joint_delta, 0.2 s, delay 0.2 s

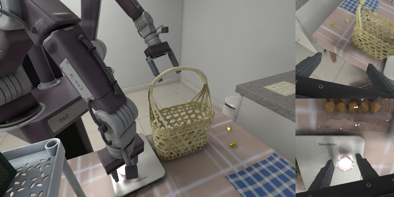R joints -4 45 108 14 38 -160, 383 -127 44, -18 13 -97, -47 -88 -3, 54. L joints 34 5 136 62 33 -113, 401 266 218, 53 -22 -82, -43 -90 -4, 110. Torso joints 612. Camera 596 -344 474, -39 77 -51, 90 42 -7

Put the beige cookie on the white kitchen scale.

R503462495487542513500 L500500500501500499501
